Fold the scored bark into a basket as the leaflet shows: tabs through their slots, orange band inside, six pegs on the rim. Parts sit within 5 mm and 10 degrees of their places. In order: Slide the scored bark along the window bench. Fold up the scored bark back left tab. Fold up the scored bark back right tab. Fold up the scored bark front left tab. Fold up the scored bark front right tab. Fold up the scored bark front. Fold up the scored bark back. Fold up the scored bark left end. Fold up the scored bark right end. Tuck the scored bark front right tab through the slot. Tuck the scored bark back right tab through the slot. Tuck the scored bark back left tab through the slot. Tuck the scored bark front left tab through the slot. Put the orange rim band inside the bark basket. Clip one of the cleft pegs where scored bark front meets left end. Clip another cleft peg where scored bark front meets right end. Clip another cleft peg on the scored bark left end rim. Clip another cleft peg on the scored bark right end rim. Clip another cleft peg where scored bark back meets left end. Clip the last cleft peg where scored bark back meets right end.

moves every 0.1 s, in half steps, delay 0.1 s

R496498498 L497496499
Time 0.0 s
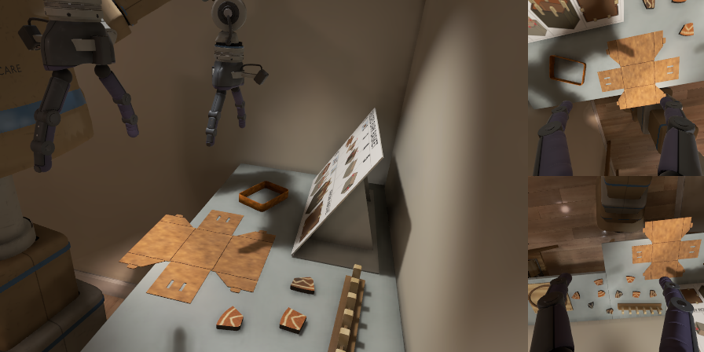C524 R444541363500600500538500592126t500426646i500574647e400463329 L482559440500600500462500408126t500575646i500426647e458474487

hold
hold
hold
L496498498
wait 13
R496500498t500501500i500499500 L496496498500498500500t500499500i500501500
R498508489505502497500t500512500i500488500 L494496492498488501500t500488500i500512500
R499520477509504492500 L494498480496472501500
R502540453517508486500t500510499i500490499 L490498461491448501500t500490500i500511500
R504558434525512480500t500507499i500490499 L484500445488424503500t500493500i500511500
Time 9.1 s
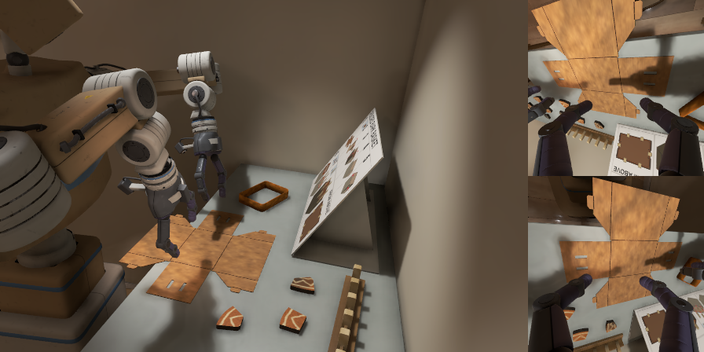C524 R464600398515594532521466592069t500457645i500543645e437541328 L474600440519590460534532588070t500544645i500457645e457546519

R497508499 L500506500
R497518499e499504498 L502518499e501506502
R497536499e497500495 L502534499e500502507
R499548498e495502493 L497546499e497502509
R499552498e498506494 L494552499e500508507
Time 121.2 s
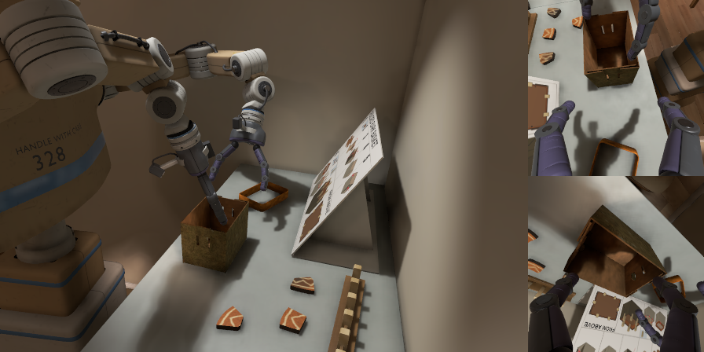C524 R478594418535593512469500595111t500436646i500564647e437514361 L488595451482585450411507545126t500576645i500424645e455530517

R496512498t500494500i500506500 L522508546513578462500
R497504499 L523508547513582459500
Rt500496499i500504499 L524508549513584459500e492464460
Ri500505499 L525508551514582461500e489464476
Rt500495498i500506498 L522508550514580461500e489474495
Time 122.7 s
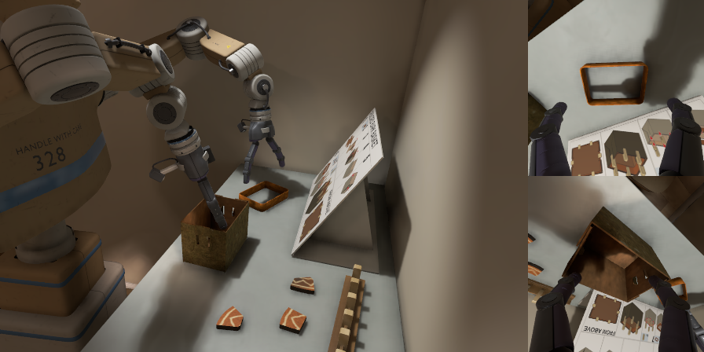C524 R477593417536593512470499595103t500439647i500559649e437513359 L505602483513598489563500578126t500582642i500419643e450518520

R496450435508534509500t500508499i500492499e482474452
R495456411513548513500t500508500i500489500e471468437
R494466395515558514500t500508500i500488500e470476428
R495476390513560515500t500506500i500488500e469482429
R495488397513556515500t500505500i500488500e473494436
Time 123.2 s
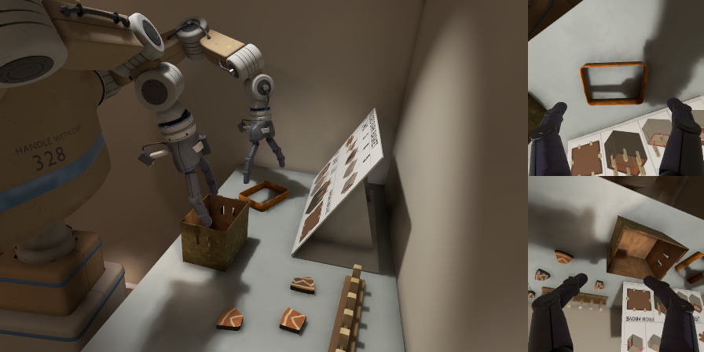C524 R477582395530595508512488599077t500452646i500546647e429505341 L505602482513598489563501578126t500582642i500419643e450517520

R495498411512550514500t500506500i500488500e481508445
R496500437508536509500t500507500i500488500
R496500462505522507500t500507500i500488500
R498500482501510504500t500511500i500488500
R498498494t500512500i500489500
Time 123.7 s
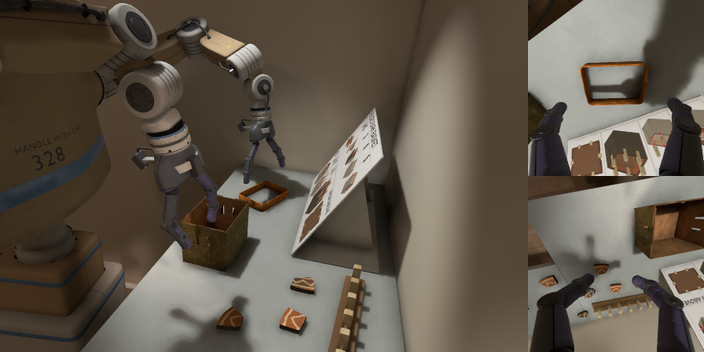C524 R476582377523597507546483587050t500462646i500528647e425507331 L505602482513598489563500578126t500582642i500419643e450518520

R497498499t500512500i500494500
R497498499499500498500t500512500i500496500
Rt500502500i500495499
Rt500504498i500490497
Rt500502499i500498499 L497498499
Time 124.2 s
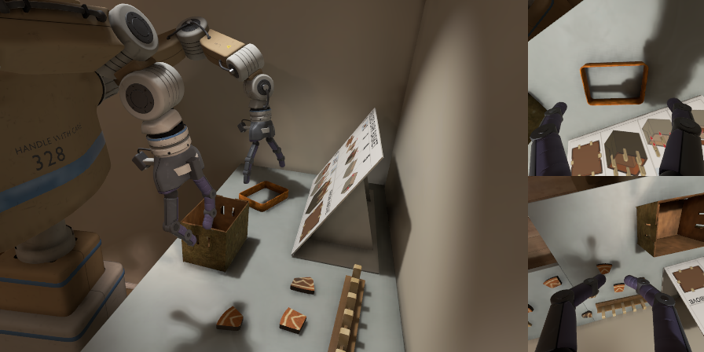C524 R476582377523597506547483587025t500476646i500518646e425507331 L505602482513598489563500578126t500582642i500419643e450518520

Rt500506499i500496499 L497506499
Rt500502501i500505501 L498518497
Rt500499501i500501501 L499538496502500499500
Rt500500501i500504501 L499552496
L499552496
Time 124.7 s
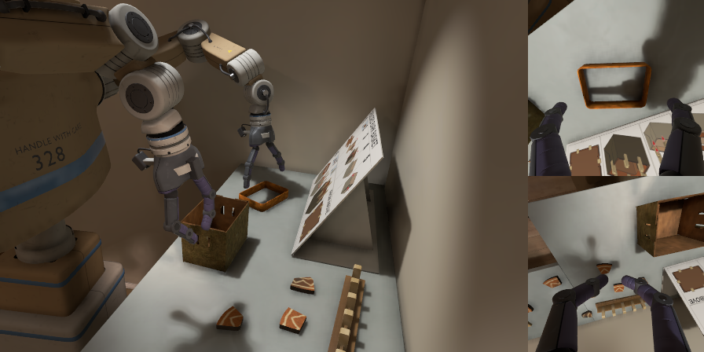C524 R476582377524597506547483587020t500480646i500516646e425507331 L505608482513599490563500578126t500582642i500419643e452522519

L498544497t500491504i500505503
L498528497t500485505i500511504
L497512499t500488504i500512504
Li500510502
Lt500505499i500504501
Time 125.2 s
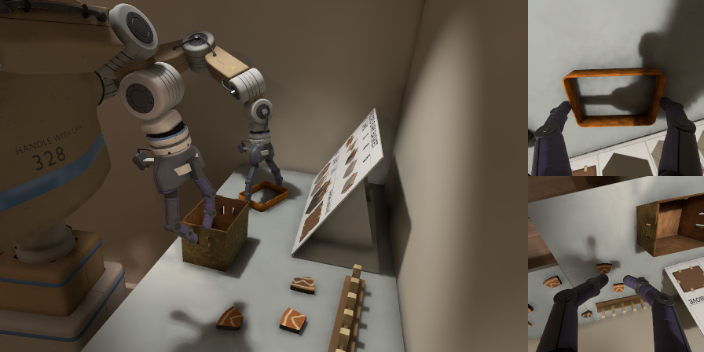C524 R476582377524597506547483587021t500481646i500518646e425507331 L505617481513599490563500578126t500570646i500428646e453527519

L497498499i500508503
Lt500498501i500512504
Lt500493503
Lt500490504i500511502
L497494499t500488505i500513502
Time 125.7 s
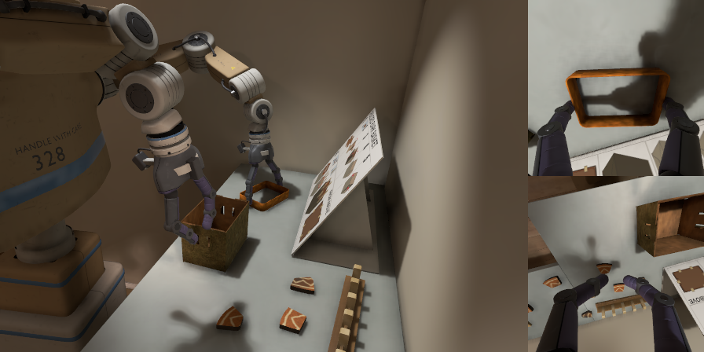C524 R476582377524597506547483587021t500481646i500518646e425507331 L505617481514599489563500578125t500574645i500433648e453527519

L497488499i500513501
L497474499
L497462499t500491503
L496452501
L497452499
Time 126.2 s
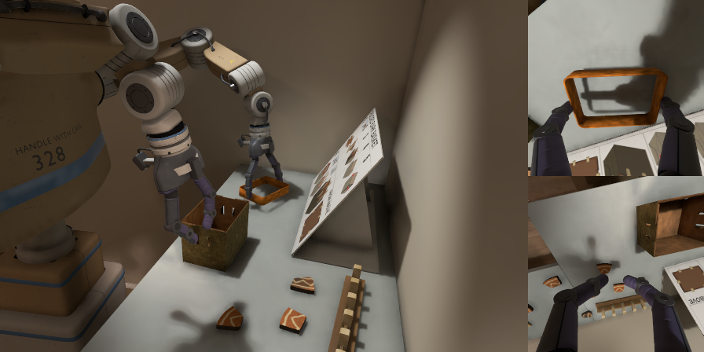C524 R476582377524597506547483587021t500481646i500518646e425507331 L505611481514598489563500578125t500573647i500431646e452524519

L498464501
L497476499i500515503
hold
hold
hold
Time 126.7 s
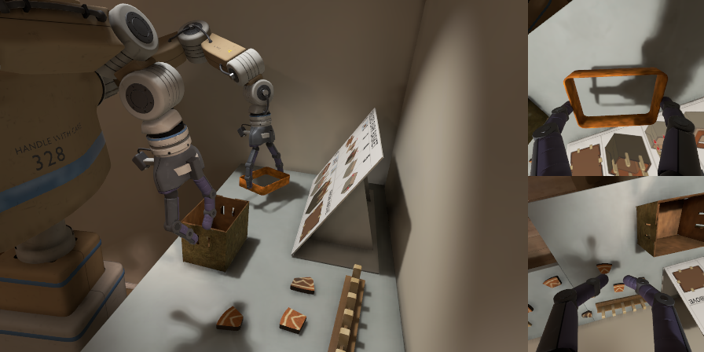C524 R476582377524597506547483587021t500481646i500518646e425507331 L505605481514599490563500578125t500573647i500431646e451520519

hold
L498496501
L500496500
hold
L497498499
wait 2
L492490491500498500500
L482480478500494500500
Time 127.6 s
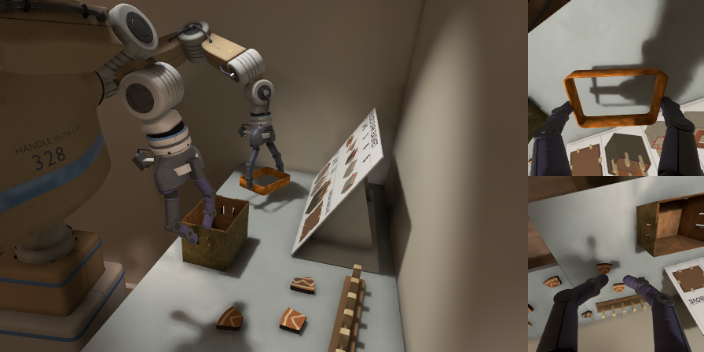C524 R476582377524597506547483587021t500481646i500518646e425507331 L505604480513599490562500578125t500573647i500431646e451520518

L469462458502490499500
L456448440503486501500
L447438427501482502500
L444434422501480502500
L445436424501480502500e481456438
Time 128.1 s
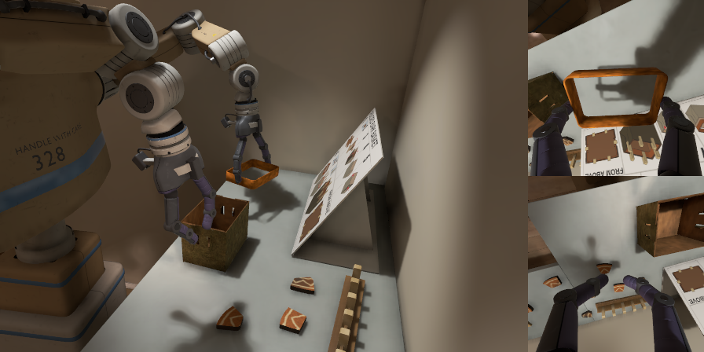C524 R476582377524597506547483587021t500481646i500518646e425507331 L495592466515599492552499586125t500573647i500431646e449513513

L447438427501482502500i500516503e475452435
L456448440501486502500e478464443
L469464458501490502500e483478458
L485482481t500492502e490490475
L495492496
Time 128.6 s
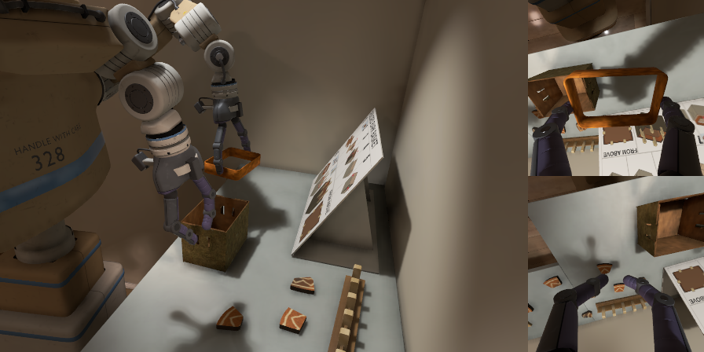C524 R476583377524597506547483587021t500481646i500518646e425507331 L484579450515599496540497592125t500573647i500432646e443502498

L498498501498500501500
R497496502
B500499500
L497498502 B501491502
B503476505
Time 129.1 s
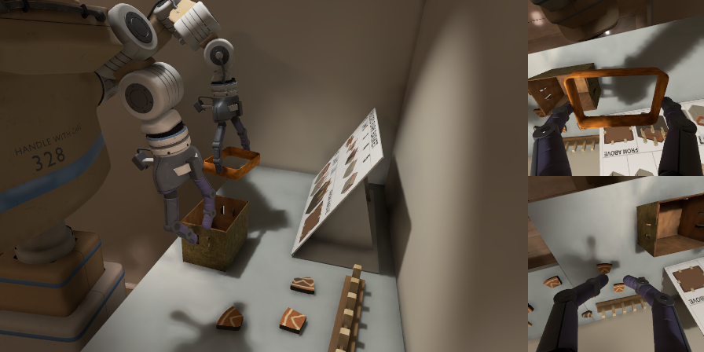C524 R476582376524597506547483587021t500481646i500518646e425507330 L484579449515599495539499592125t500573646i500432646e442502497

B505462508
B506455510
B507454510
B506459509
B504472506
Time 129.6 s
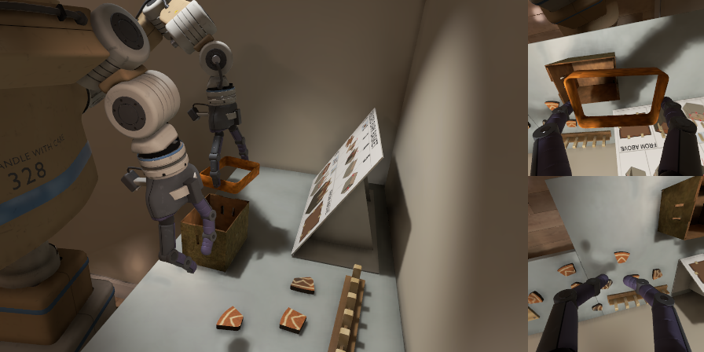C524 R479583356523597507544483588021t500481646i500518646e430507309 L485579429515599496536498593125t500573646i500432646e442502477

hold
hold
hold
hold
hold
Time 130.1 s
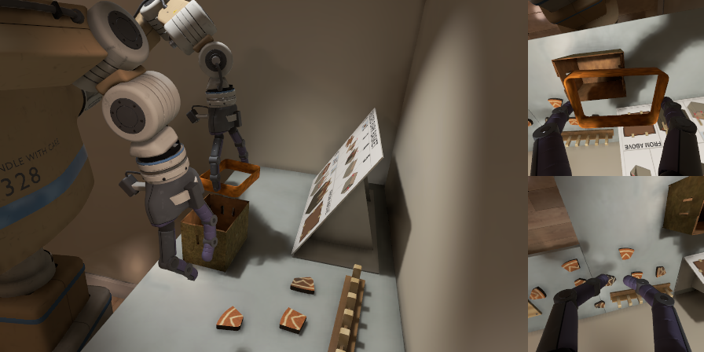C524 R479582355523597507543483589021t500481646i500518646e431507307 L485579428515599496536498593125t500573646i500432646e441502474

hold
hold
hold
L490502492500496500500
L481508479500494500500
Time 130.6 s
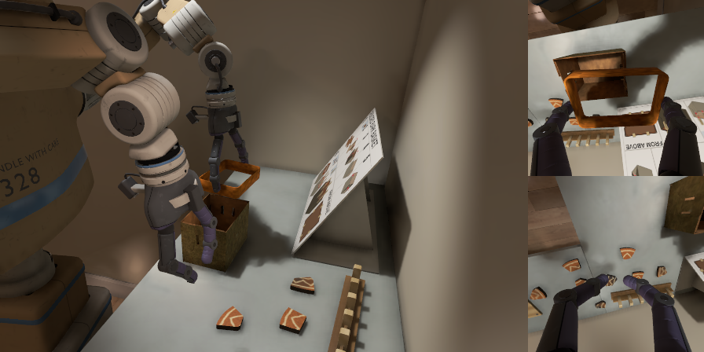C524 R479582354523597507543483589021t500481646i500518646e431507307 L484580427515599496535498594125t500573646i500432646e442502474

L473516468500490500500
L470518463500488500500
L476514468500490500500
L482508481e499500477
L490502492498498501500
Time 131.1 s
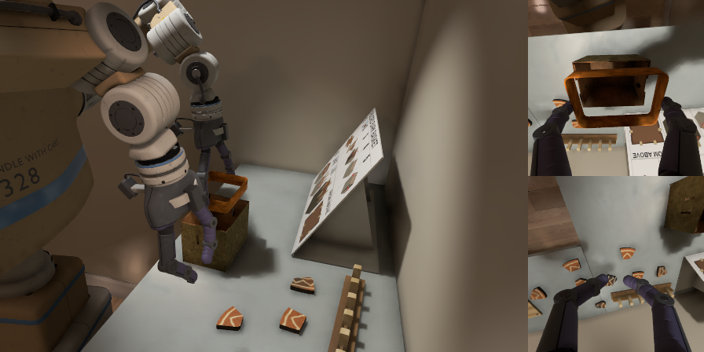C524 R480582354523597507543483589021t500481646i500518646e431507307 L478584418515599498527498596125t500573646i500432646e442504468

hold
hold
L498498501500500500500
hold
L497500502504500502500
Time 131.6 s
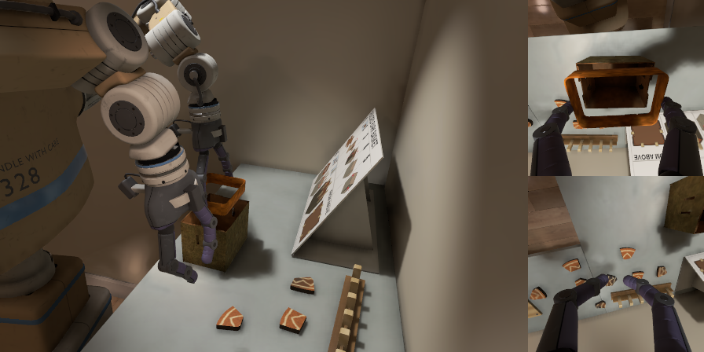C524 R480582354523597507543483589021t500481646i500518646e431507307 L478584418514599498527498596125t500573646i500432646e442503468

L498504504508502504500
L498510504513502505500
L497518502516502509500
L497520502515502507500e494510448
L497520502508500504500
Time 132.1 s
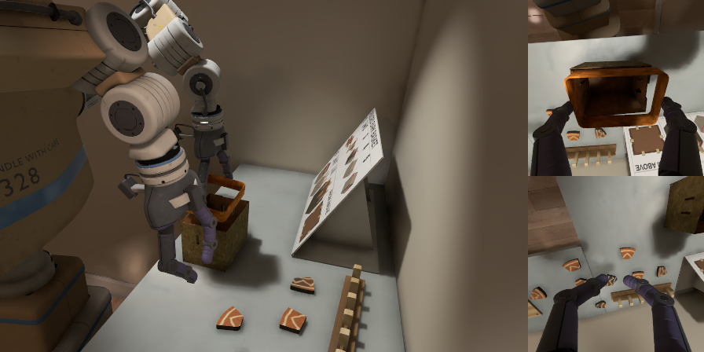C524 R480583354523597507543483589021t500481646i500518646e431507307 L478588419508599509529489595125t500573646i500432646e441505458

L498514501504500502500
L501508497
L501502494
L503498491
L505498489
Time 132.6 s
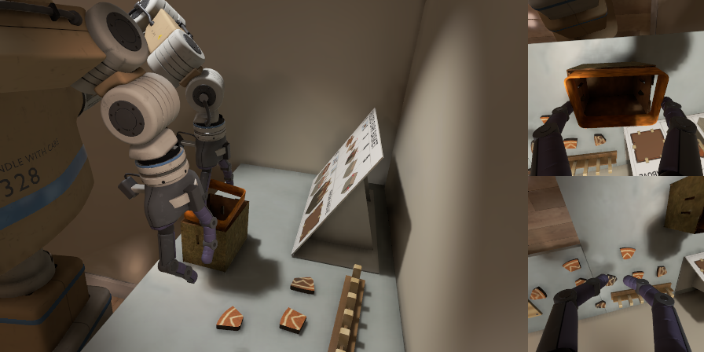C524 R479582354523597507543483589021t500481646i500518646e431507307 L478591418507599511529488595125t500573646i500432646e441507455

L503500491499500498500
L502500496496500498500
L498502501492500496500
L496506505491500494500
L496508508490500492500
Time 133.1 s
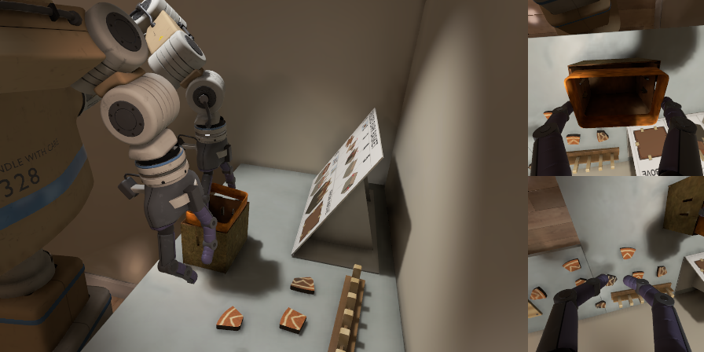C524 R479582354523597507543483589021t500481646i500518646e431507307 L480592416510599506529491595125t500573646i500432646e443508456

L495506506490500492500
L496506505491500494500
L496506505493500497500
L495506503
L495504503497500499500
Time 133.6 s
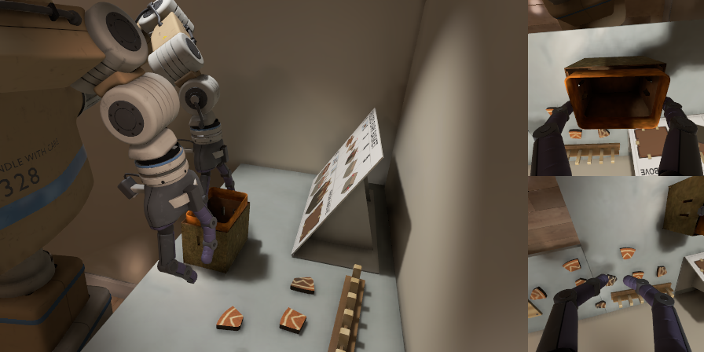C524 R479582354523597507543483589021t500481646i500518646e431507307 L479594416515599500528496596125t500574646i500432646e444508463

hold
L498500504t500496502i500508502
Lt500500501i500501500
Lt500502500i500498500
Lt500503499i500496500
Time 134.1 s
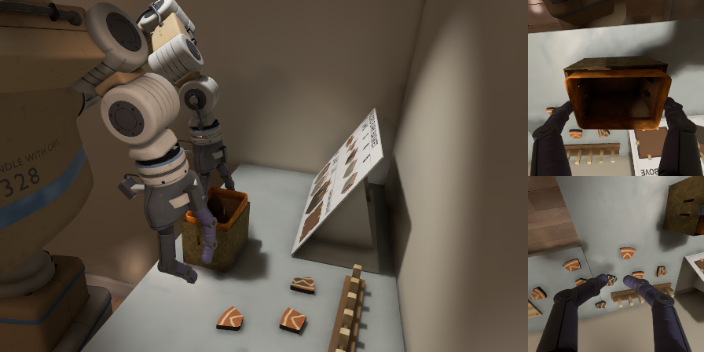C524 R479582354523597507543483589021t500481646i500518646e431507307 L479594416515599500528496596126t500576645i500431645e445508464

Lt500507496i500490498
Lt500506496i500492499
Lt500500499i500495499
Lt500496501i500500501
Lt500496502
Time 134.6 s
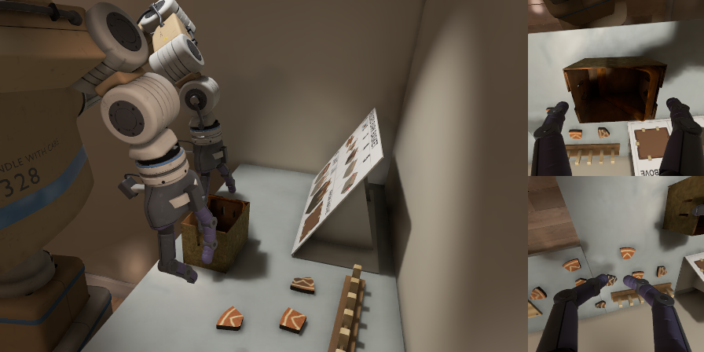C524 R479582354523597507543483589021t500481646i500518646e431507307 L479594417515599499528496596126t500579643i500422645e445508464

Li500501500
L497496502
L497492502
L498484501
L498472501
L498464501
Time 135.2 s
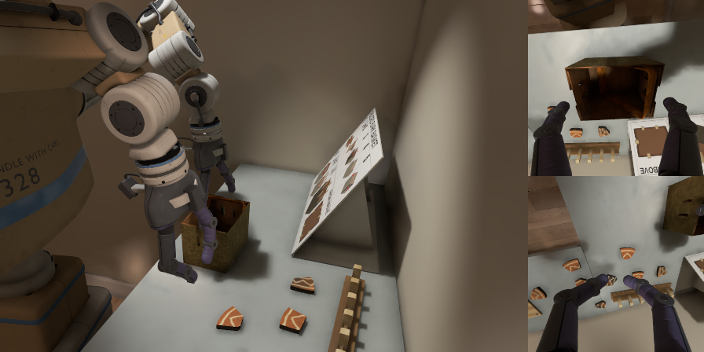C524 R480582354523597507543483589021t500481646i500518646e431507307 L479591417515599499528496596126t500578644i500423644e444507464

L497458502
L497464502
L497472502
L498482501
hold
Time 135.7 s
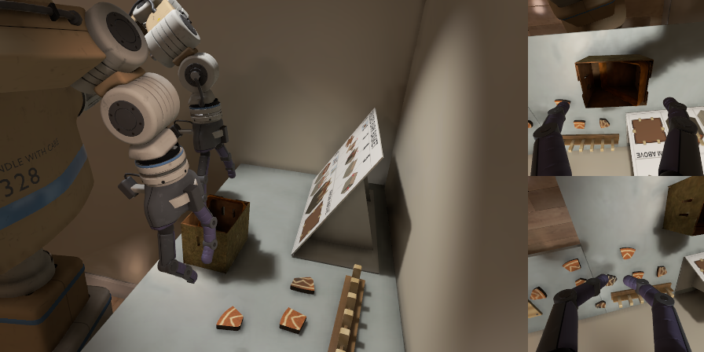C524 R479582354523597507543483589021t500481646i500518646e431507307 L479583417515599499528496596126t500578644i500422644e441503464

L498496501
hold
hold
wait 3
B501507501
L497498502 B503519503
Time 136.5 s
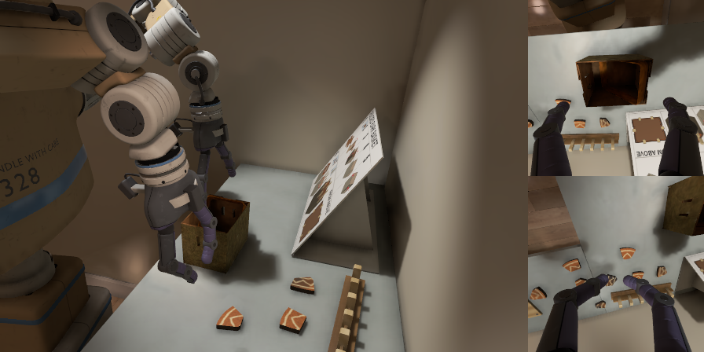C524 R480582354523597507543483589021t500481646i500518646e431507307 L479583417515599500528496596126t500578644i500422644e441503464

B505532505
B507543506
B508552507
B508557509
B509560510
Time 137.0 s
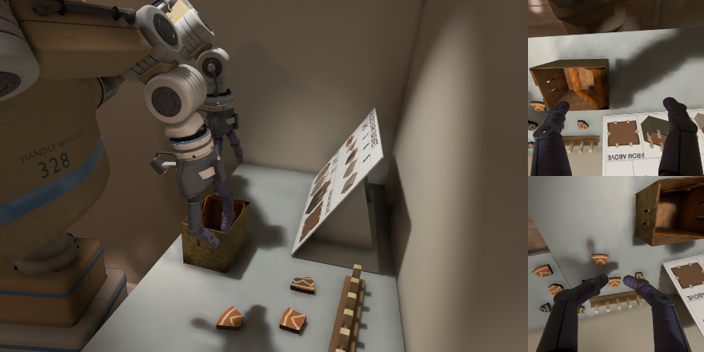C524 R486583382523597508541483590021t500481646i500518646e438507334 L484583445515599500526496597126t500578644i500422644e444503492

B509559509
B508556508
B507549507
B506540506
B504528505
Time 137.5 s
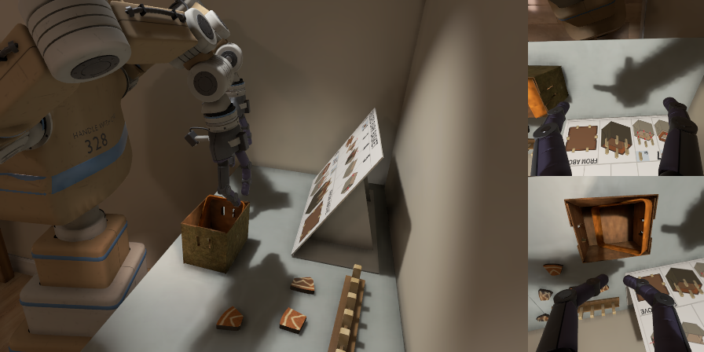C524 R491582412523597508538483591021t500481646i500518646e445507359 L488583475515599500523497597126t500578644i500422644e447503517

B502516503
hold
hold
hold
hold
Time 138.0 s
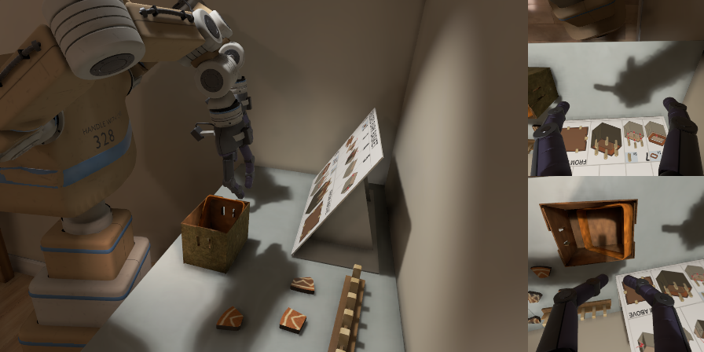C524 R493582418523597509538483591021t500481646i500518646e447507368 L488583480515599500523496597126t500578644i500422644e447503526

hold
R489500502511498498500
R478502500523494494500
R463510496544490489500
R453514498561486487500
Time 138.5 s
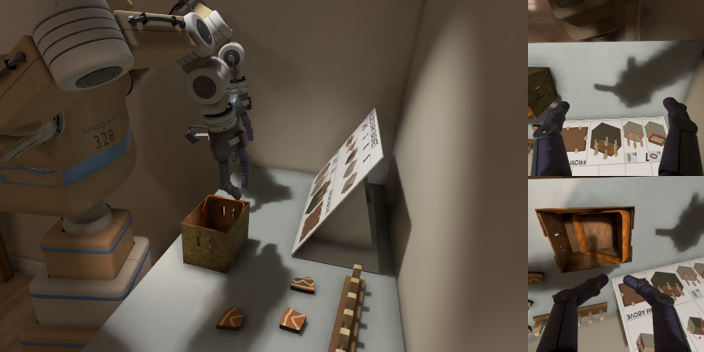C524 R489584419526593527533465588021t500481646i500518646e442513353 L488583481515599500523496597126t500578644i500422644e447503526

R448516499566486486500
R451514500561486487500
R465508502545490491500
R480502502527494494500
hold
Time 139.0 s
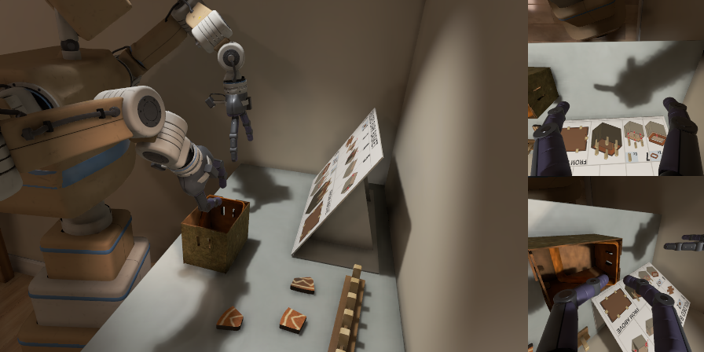C524 R479587419530568567520427565021t500481646i500518646e424536329 L488583480515599500523496597126t500578644i500422644e447503526

R495498503504498499500
hold
R498498501
Lt500494502i500504502
R499502506 Lt500488502i500511502
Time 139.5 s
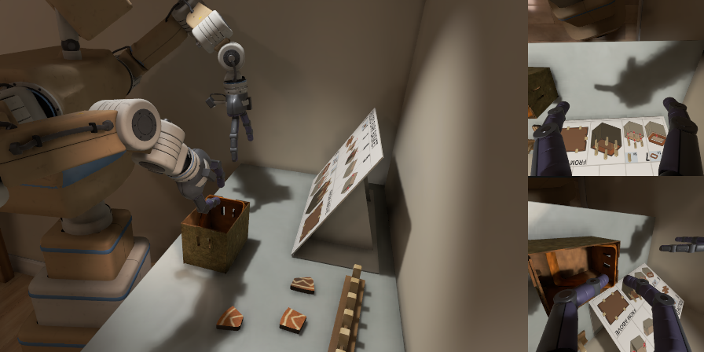C524 R478587419530566569519425564021t500481646i500518646e423537328 L488583480515599500523496597126t500576645i500423645e447503526

R501506512
R505514521498500501500 Lt500490500i500513501
R506522530e534494521 Lt500492500i500512500
R507524532 Lt500493500i500512500
R508520526t500505500i500496500 Lt500495500i500512500
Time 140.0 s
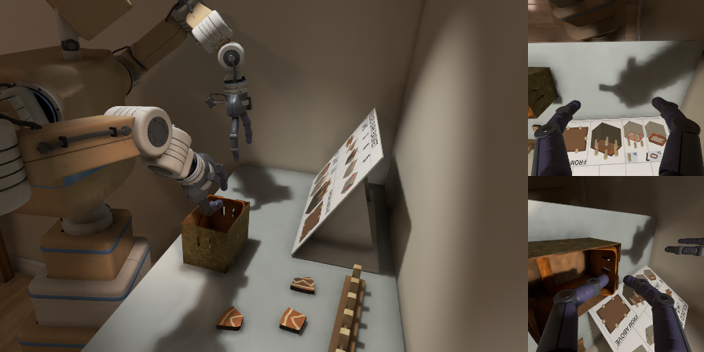C524 R480592425529567568519426564021t500481646i500518646e429537331 L489583480515599500523496597100t500560646i500443647e447503526

R505514518 Lt500495500i500512500
R502508513t500505500i500496500 Lt500494500i500512500
Rt500505500i500496500 Lt500492500i500512500
Rt500505500i500496500 Lt500492500i500512500
Rt500505500i500496500 Lt500492500i500512500
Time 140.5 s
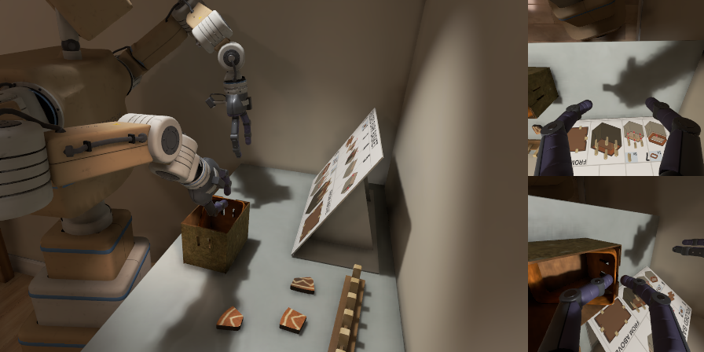C524 R481595428529567568519426564007t500489646i500513646e432538333 L488583480515599500523496597072t500549646i500460647e447503526

Rt500505500i500496500 Lt500492500i500512500
Rt500505500i500496500 Lt500492500i500512500
Ri500496500 Lt500491500i500512500
Rt500501499i500499499 Lt500488500i500511500
Rt500505497i500493496 Lt500488500i500505500
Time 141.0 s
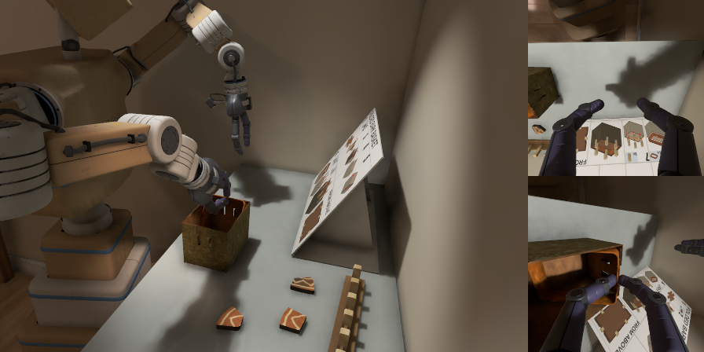C524 R481595428529567568519426564000t500493647i500510647e432538333 L488583480515599500523496597041t500535646i500478647e447503526

R497492502497500499500t500509495i500487494 Lt500488500i500504500
R497486502494500502500t500511495i500485493 Lt500488500
R499474506488500503500 Lt500498499i500506498
R501466509483500504500 Lt500496500i500501500
R502466513477498506500 Lt500497499i500504499
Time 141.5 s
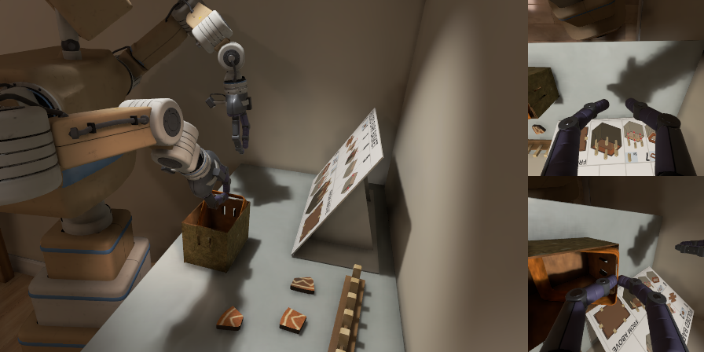C524 R481591428528572564520430569000t500494646i500508646e434534335 L488583480515599500522496597023t500523646i500483646e447503526

R501470516471500508500 Lt500492498i500508497
R502474518468500510500 Lt500498500i500498500
R504478519466500511500
R502484518465500509500 Li500494502
R501490516465500509500
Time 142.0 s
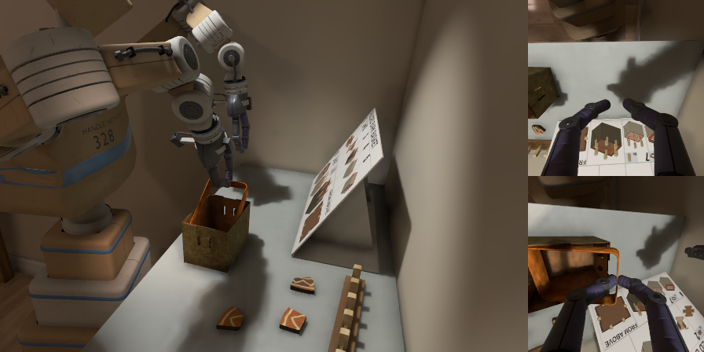C524 R483585432520590538525457587000t500494646i500508646e445515356 L489583480515599500523496597019t500519646i500483646e447503525

R502492513467500508500e522452592
R500494510465500509500e516456594
R497498507467500508500e513468593
R498500504467500508500
R498502501468500510500e501476594
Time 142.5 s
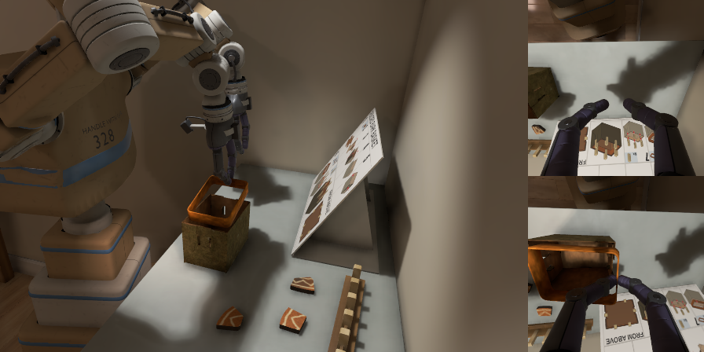C524 R483585433511599508528489595000t500495646i500508646e449505380 L488583480515599500522496597020t500519646i500482646e447503525

R497506499470500509500
R496504498476500504500e494488569
R496504498485500503500
R496502498492500503500
hold
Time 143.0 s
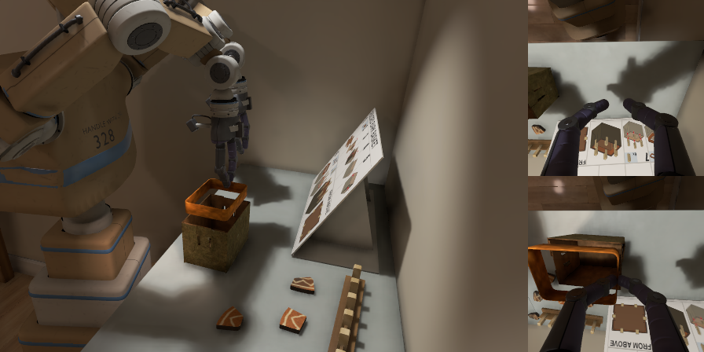C524 R483586432506599490528508596000t500495646i500508646e448502395 L488583481515599500523496597020t500519646i500482646e447503525

hold
hold
R497500499497500499500
R498504497496500501500e499500516
R497510495495502503500e498498518
R494512495495502503500e500502517
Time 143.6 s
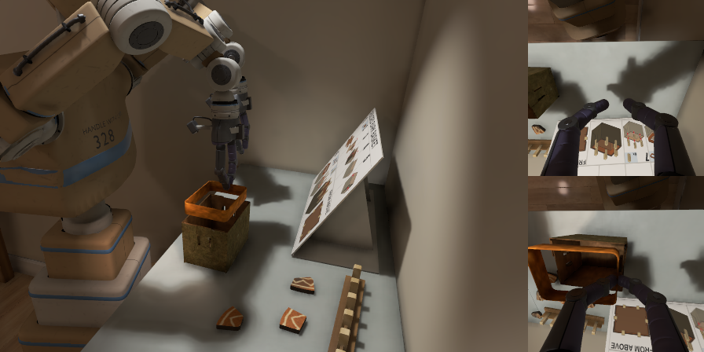C524 R482588431504599486528512595000t500495646i500508646e448501398 L488583481515599500523496597020t500519646i500482646e447503525

R495508496
R497504499
hold
hold
R497498499
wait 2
R497500499498500501500
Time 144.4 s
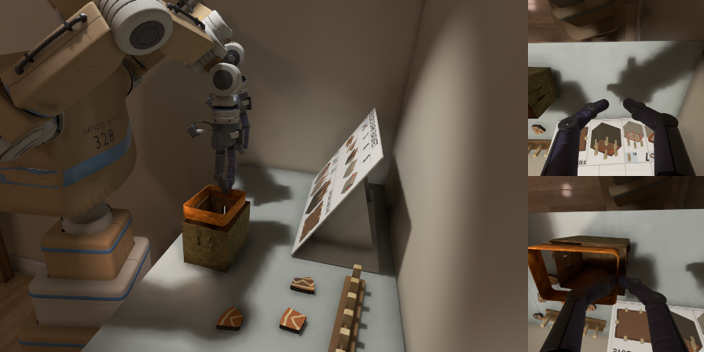C524 R482590431504599485529513595000t500495646i500508646e448502399 L488583481515599500523496597020t500519646i500482646e447503525

R498504501
R499508503
R499510503
R499506503
R499504506
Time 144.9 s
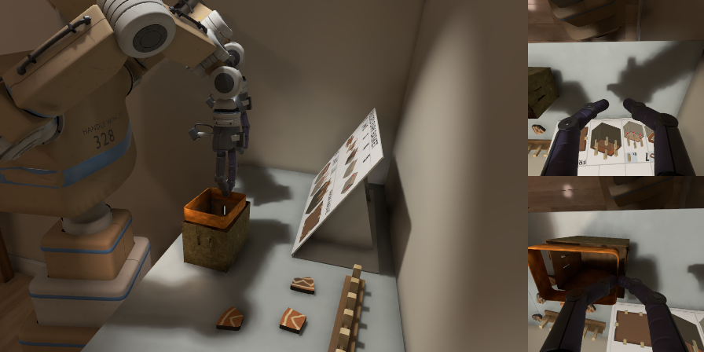C524 R482592431503599485528514595000t500495646i500508646e449503400 L488583481515599500523496597020t500519646i500482646e447503525

R500500507
R500498510
R500498510
R500498507
R499498506
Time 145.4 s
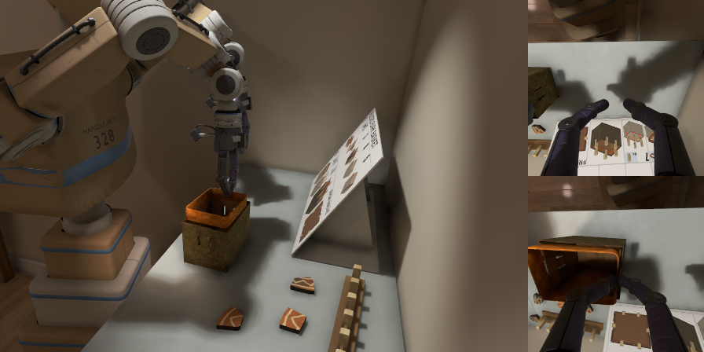C524 R483592433503599485529514595000t500495646i500508646e449504402 L488583481515599500523496597020t500519646i500482646e447503525

R498498504502500499500
R497498499505500497500
R498498497508500497500
R498498497508500497500
R496500498508500497500
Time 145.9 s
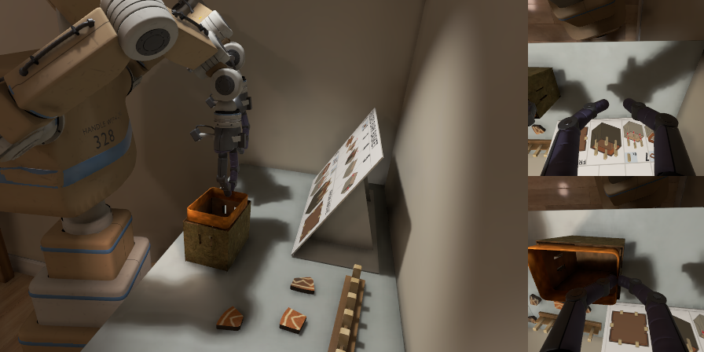C524 R483593434504599489529510595000t500495646i500508646e450504398 L488583481515599500523496597020t500519646i500482646e447503525

R496500498506500498500
R496500498506500498500
R497500499504500499500
R497500499503500501500
hold
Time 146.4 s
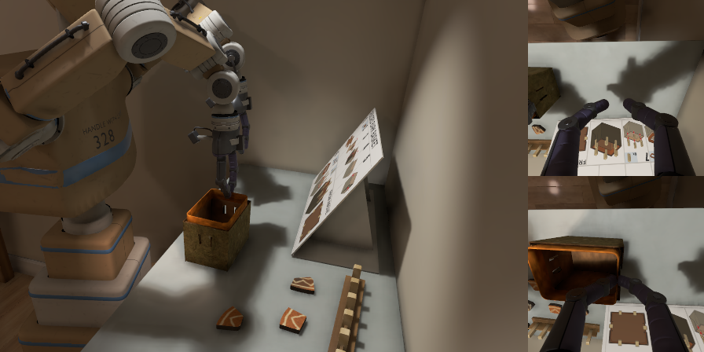C524 R483593434506600494529504596000t500495646i500508646e450505394 L488583480515599500523496597020t500519646i500482646e447503525

hold
hold
Rt500507496i500489495
R497498499t500503499i500496499
Rt500499500i500501500
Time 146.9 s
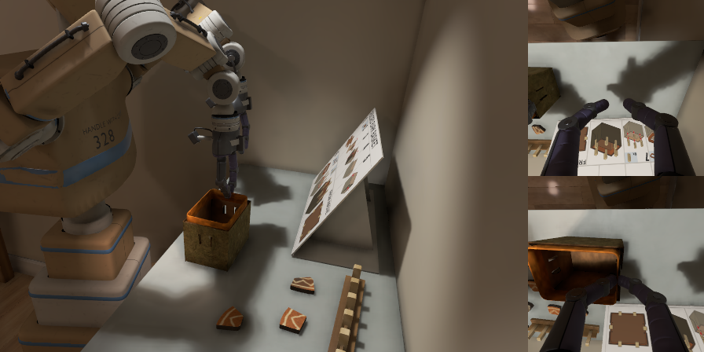C524 R483594434506600494529504596000t500494646i500509646e450505394 L488583480515599500523496597020t500519646i500482646e447503525

Rt500497500i500503500
Rt500495500i500505500
Rt500487500i500511500
Rt500490500i500508500
Ri500504500
